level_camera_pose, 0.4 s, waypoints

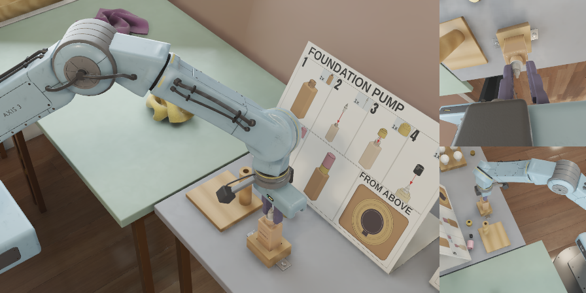R 84 880 764, 1 100 0, 60 -1 -80, 20. Camera 1001, -1 68 73, 100 1 0
R521720441501600500560499420020

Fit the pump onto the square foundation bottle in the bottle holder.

R521717441501600500560499420021
